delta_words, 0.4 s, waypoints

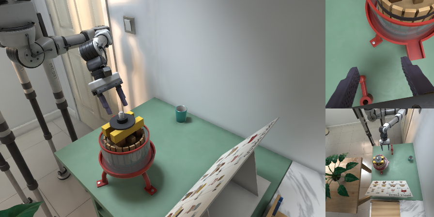R -185 447 690, 36 88 -31, -66 0 -75, 64. Base. Camera 646, -1 55 83, 100 2 0

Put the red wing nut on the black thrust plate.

R left 14 down 111 away 118 tipaway 19 ccw 1 tipleft 21 open 8
